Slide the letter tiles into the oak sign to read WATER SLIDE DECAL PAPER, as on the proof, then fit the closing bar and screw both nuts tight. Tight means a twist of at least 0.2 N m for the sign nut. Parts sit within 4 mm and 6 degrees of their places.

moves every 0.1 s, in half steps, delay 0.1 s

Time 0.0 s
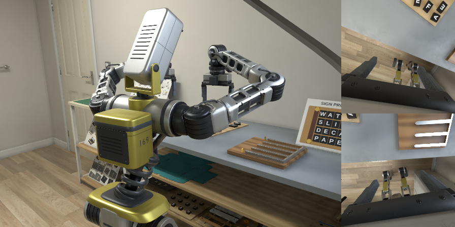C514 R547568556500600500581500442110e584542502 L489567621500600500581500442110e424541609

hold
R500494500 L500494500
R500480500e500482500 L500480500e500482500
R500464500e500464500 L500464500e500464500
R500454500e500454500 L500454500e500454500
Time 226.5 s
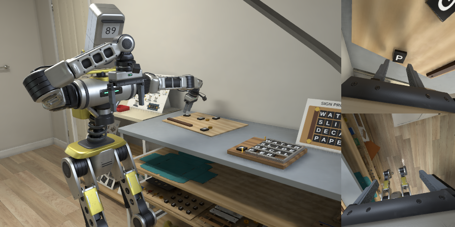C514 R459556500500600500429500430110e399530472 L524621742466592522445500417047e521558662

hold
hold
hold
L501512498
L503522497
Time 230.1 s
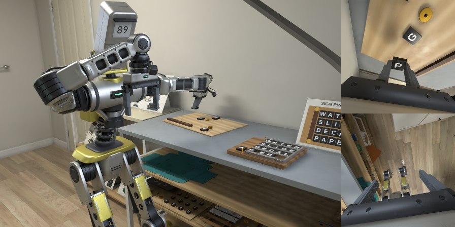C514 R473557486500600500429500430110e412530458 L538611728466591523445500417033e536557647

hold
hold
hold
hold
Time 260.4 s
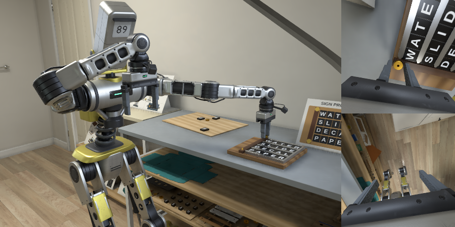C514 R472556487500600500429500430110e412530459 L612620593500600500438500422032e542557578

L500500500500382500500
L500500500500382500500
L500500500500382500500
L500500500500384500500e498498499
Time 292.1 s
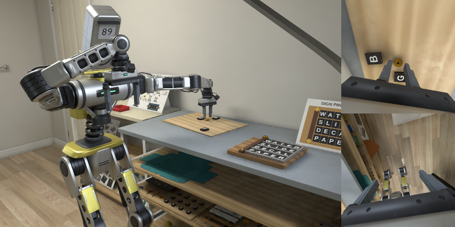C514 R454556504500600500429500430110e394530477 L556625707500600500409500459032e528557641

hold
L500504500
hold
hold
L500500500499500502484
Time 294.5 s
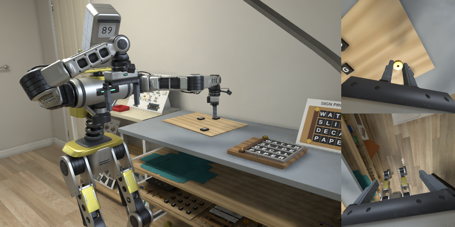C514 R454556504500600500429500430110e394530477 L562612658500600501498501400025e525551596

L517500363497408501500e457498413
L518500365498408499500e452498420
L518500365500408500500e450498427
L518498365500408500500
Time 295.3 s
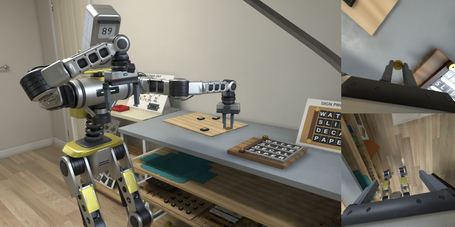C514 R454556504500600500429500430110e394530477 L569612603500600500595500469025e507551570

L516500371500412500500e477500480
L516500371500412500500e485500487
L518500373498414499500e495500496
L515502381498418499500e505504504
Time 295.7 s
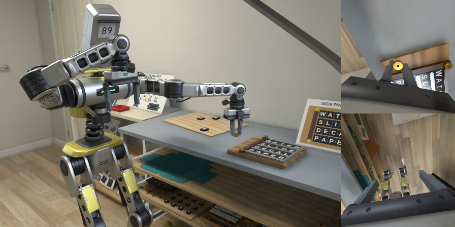C514 R454556504500600500429500430110e394530477 L573612572499600500592500540025e502552565

L513504401498430499500e510504509
L509512438500454500500
L507514471500476500500
L503510490
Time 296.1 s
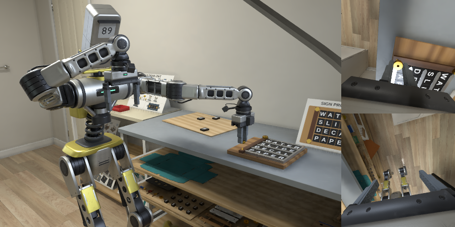C514 R454556504500600500429500430110e394530477 L575613557499600500573500569025e504553567

hold
hold
hold
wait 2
L499500502501500498500
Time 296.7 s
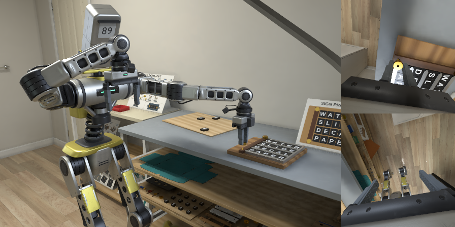C514 R454556504500600500429500430110e394530477 L575614556499600500571500570025e504554567

L499502502
L497506501
L498514499
L500518500
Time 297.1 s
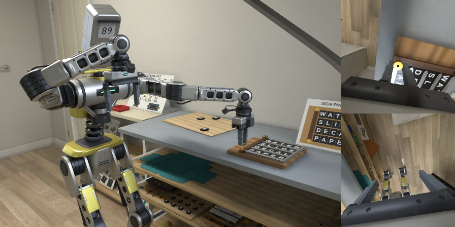C514 R454556504500600500429500430110e394530477 L575615557500600500571500570025e504554567

L500520500
L500518500
L500512500
L500506500
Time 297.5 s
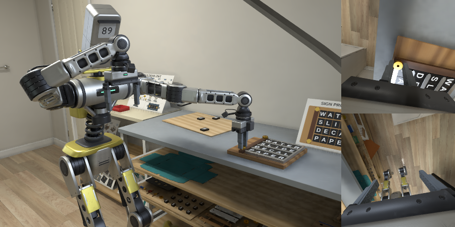C514 R454556504500600500429500430110e394530477 L575619556500600500571500570025e504557567

hold
hold
L502502501498522499500
L502502501498548499500
L502502501500578500500
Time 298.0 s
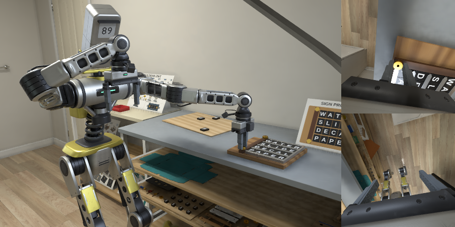C514 R454556504500600500429500430110e394530477 L575620556500600500579500562025e504557567

L502502501500598500500e499496502
L502502501500608500500
L502502501500610500500
L502502501500610500500
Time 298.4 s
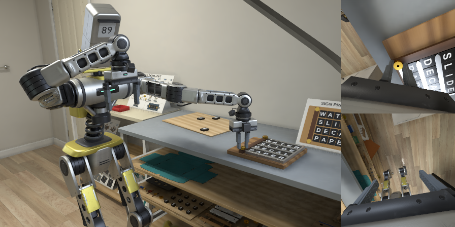C514 R454556504500600500429500430110e394530476 L575620556500600500600500494025e504557567

L502502501500610500500e502498501
L502502501501610498500
L502502501500610500500
L502502501500610500500e499496502
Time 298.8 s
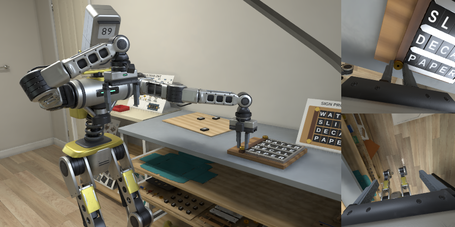C514 R454556504500600500429500430110e394530477 L575620556500600500564500423025e504557567

L502502501500610500500
L502502501501610498500
L502502501501610498500
L502502501500610500500e497498501
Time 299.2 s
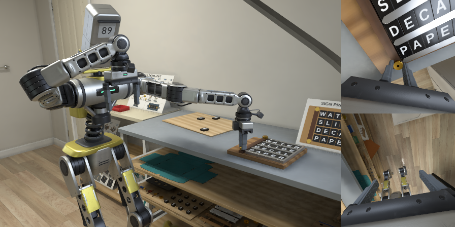C514 R454556504500600500429500430110e394530477 L575620556500600500498500400025e504557567

L502502501500612500500
L502502501500612500500
L502502501500610500500e497498501
L502502501501610498500
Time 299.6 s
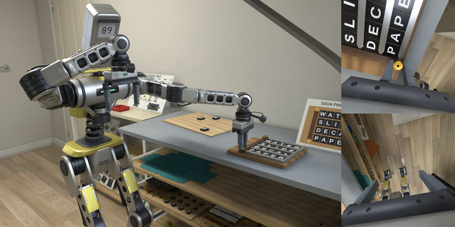C514 R454556504500600500429500430110e394530476 L575620556500600500419500442025e504557567

L502502501500610500500
L502502501500610500500e497498501
L502502501501610498500
L502502501501610498500
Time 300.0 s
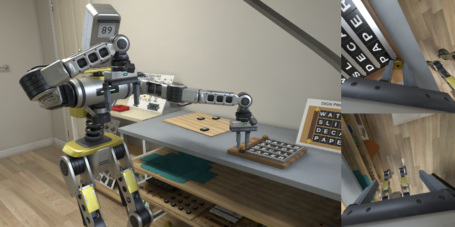C514 R454556504500600500429500430110e394530476 L575620556500600500402500519025e504556567

L502502501501610498500
L502502501500610500500e500496500
L502502501500606500500
L502502501498588499500
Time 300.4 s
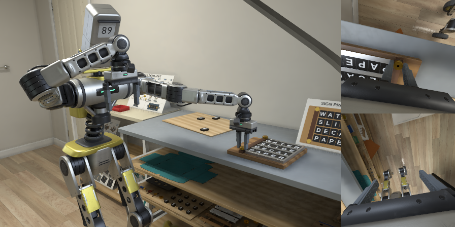C514 R454557504500600500429500430110e394531477 L575620556500600500446500584025e504556567

L502502501499564497500
L502502501501534498500
L502502501500512500500
hold
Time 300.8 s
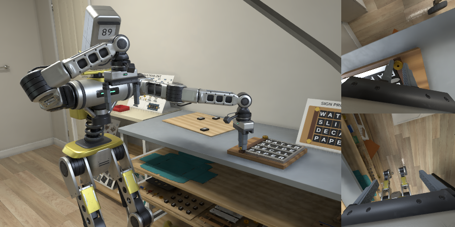C514 R454556504500600500429500430110e394531477 L575620556500600500482500598025e504557567

hold
L500500500500500500500
hold
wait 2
L502500501500474500515
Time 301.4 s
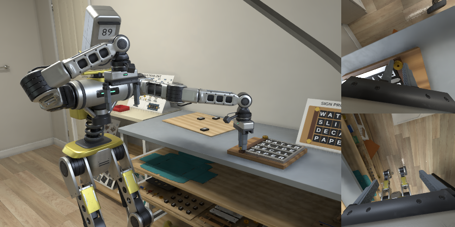C514 R454556504500600500429500430110e394531477 L575620556500600500484500599025e504557567

L503502499500446500507
L503502499500416500500
L500500500500396500500
L500500500500386500500e500494500
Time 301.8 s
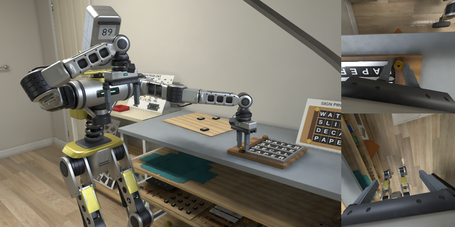C514 R454556504500600500429500430110e394531477 L575620556500600500441500581032e504557567

L498500499500382500500
L500500500500382500500
L500500500500382500500
L500500500500382500500
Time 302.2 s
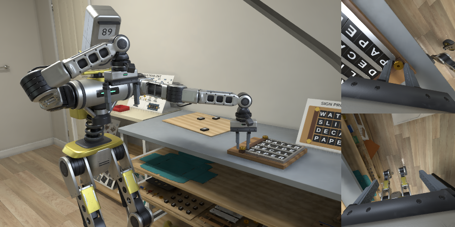C514 R454556504500600500429500430110e394531477 L575620556500600500400500507032e504557567

L500500500500384500500e500496500
L500502500499384502500
L500500500500382500500
L500500500500382500500
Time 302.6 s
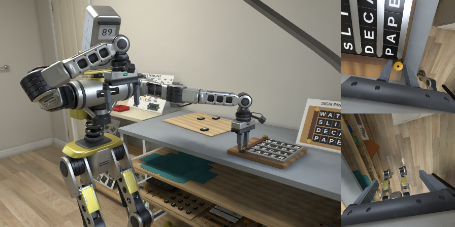C514 R454556504500600500429500430110e394531477 L575620556500600500430500429032e504557567

L498500499500382500500
L500500500500382500500e502496501
L500500500500384500500
L500500500498384499500
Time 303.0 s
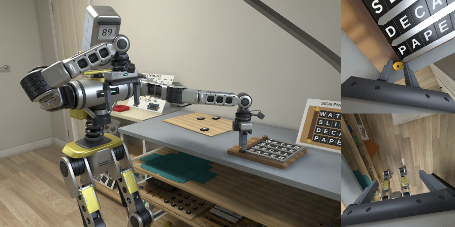C514 R454556504500600500429500430110e394531477 L575620556500600500510500401032e504558567

L500500500500382500500
L500500500500382500500e500500500
L500500500500382500500
L500500500498382499500
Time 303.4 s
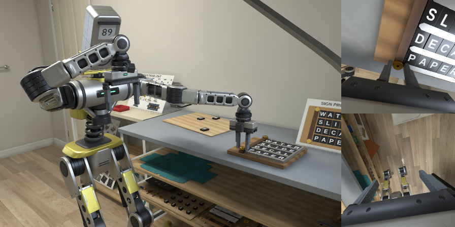C514 R454556504500600500429500430110e394531477 L575620556500600500588500453032e504558567

L500502500500382500500e502496501
L500500500500384500500
L500498500500384500500
L500500500500382500500
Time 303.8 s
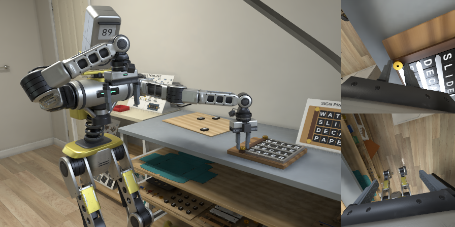C514 R454556504500600500429500430110e394531477 L575620556500600500596500527032e504558567

L501500498500386500500
L500500500500406500500e500494500
L500500500500432500500
L502500501500464500500
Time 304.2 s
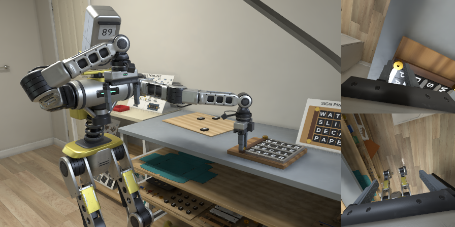C514 R454556504500600500429500430110e394530477 L575620556500600500547500588032e504558567

L500502500500488500500
L500500500
hold
hold
hold
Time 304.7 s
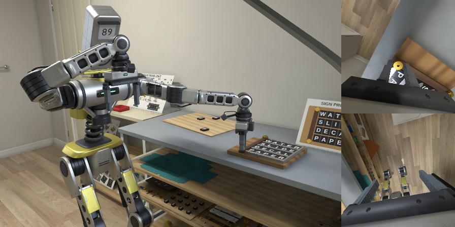C514 R454556504500600500429500430110e394531477 L575620556500600500543500590032e504558567

hold
L499500502
hold
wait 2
L500500500500524500481
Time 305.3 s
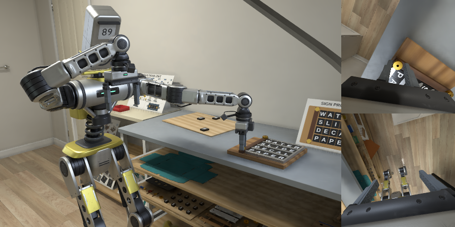C514 R454556504500600500429500430110e394531477 L575620557500600500543500590032e504558567

L500500500500552500500
L500500500500582500500
L500500500500606500500
L500500500500616500500e500496500
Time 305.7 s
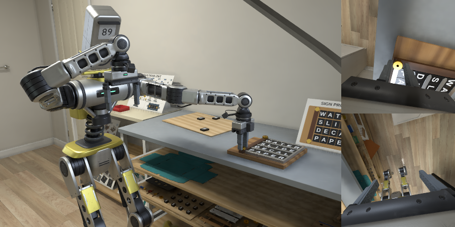C514 R454556504500600500429500430110e394531477 L575620556500600500585500553025e504558567

L502500501500616500500
L502500501500616500500
L502500501500618500500
L502500501501618498500e501496498
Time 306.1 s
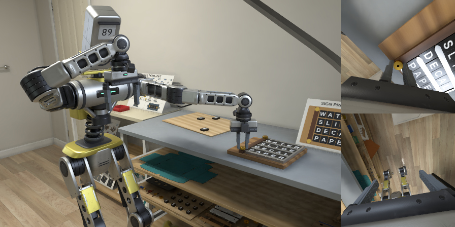C514 R454556504500600500429500430110e394531477 L575620556500600500595500470025e504558567

L502500501498618499500
L502500501500618500500
L502500501501618498500
L502500501499618497500e497498497
